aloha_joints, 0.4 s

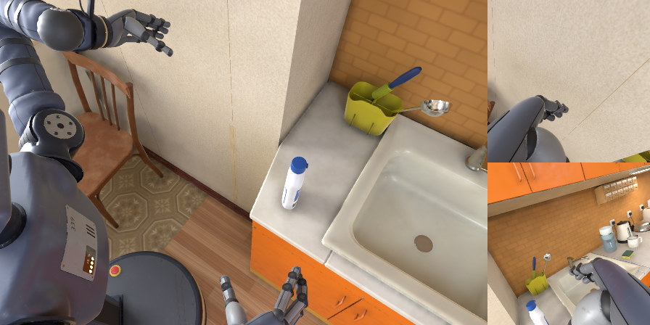R joints 40 47 -1 139 -111 76 -97, 442 -145 1205, 22 84 -49, 97 -14 20, 96, tips 15 -12 123, 21 106 124, 4 106 125, -13 107 122, -28 104 102. L joints 49 116 4 143 91 -96 156, 339 389 1260, 84 -9 -54, 3 -98 21, 96, tips 15 12 123, 21 -106 124, 4 -106 125, -13 -107 122, -28 -104 102. Torso joints 670. Camera 393 -263 1787, 9 50 -86, 98 -18 0
[0.864, 2.033, 0.073, 2.502, 1.580, -1.678, 2.726, 1.00, 0.015, 0.012, 0.123, 0.021, -0.106, 0.124, 0.004, -0.106, 0.125, -0.013, -0.107, 0.122, -0.028, -0.104, 0.102, 0.704, 0.820, -0.009, 2.433, -1.933, 1.332, -1.701, 1.00, 0.015, -0.012, 0.123, 0.021, 0.106, 0.124, 0.004, 0.106, 0.125, -0.013, 0.107, 0.122, -0.028, 0.104, 0.102, 0.670]

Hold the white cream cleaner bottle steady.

[0.873, 1.981, 0.007, 2.464, 1.547, -1.657, 2.663, 1.00, 0.015, 0.012, 0.123, 0.021, -0.106, 0.124, 0.004, -0.106, 0.125, -0.013, -0.107, 0.122, -0.028, -0.104, 0.102, 0.729, 0.797, -0.074, 2.407, -1.977, 1.328, -1.702, 1.00, 0.015, -0.012, 0.123, 0.021, 0.106, 0.124, 0.004, 0.106, 0.125, -0.013, 0.107, 0.122, -0.028, 0.104, 0.102, 0.670]
